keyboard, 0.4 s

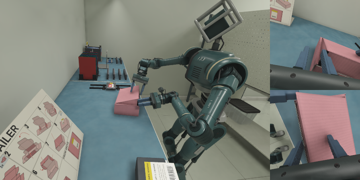R 47 414 893, -21 91 -35, -98 -22 2, 60. L 69 420 754, -97 24 -5, -8 -11 99, 30. Base. Camera 532, 4 41 91, 100 -9 0

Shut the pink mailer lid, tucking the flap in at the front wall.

R> d8 f19 s1 k1 l14 x1 L> a25 f13 s31 i16 q15 l16
